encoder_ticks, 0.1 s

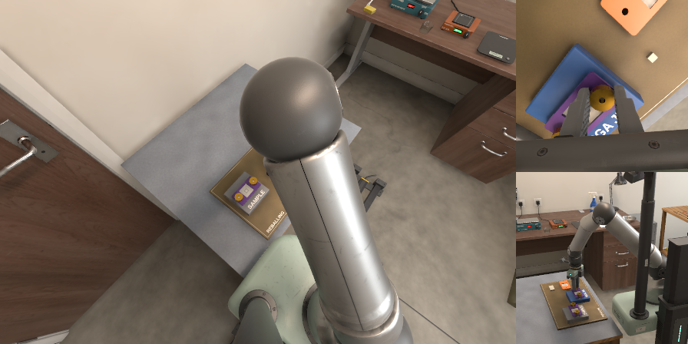R joints -78 41 -40 116 43 39 145, 357 328 63, 0 0 -100, 71 -70 0, 25. Torso joints 491. Base. Camera -19 189 721, 35 28 -90, 63 -78 0
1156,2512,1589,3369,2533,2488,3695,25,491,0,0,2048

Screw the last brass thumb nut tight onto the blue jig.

1156,2513,1590,3369,2534,2487,3694,35,491,0,0,2048
